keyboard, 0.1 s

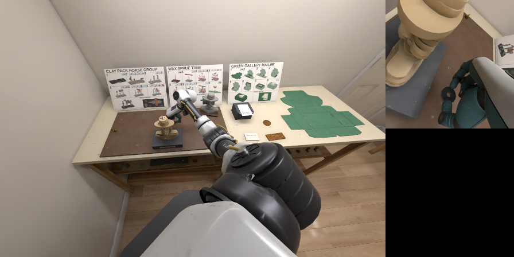R -125 627 571, 0 100 0, -100 0 -3, 12, tips 17 27 107, 18 65 108, 6 44 66, -9 40 59, -21 40 54. Base. Head -45 50. Camera 694, 0 77 64, 100 0 0

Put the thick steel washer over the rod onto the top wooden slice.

> a1 r23 s2 e3 x12
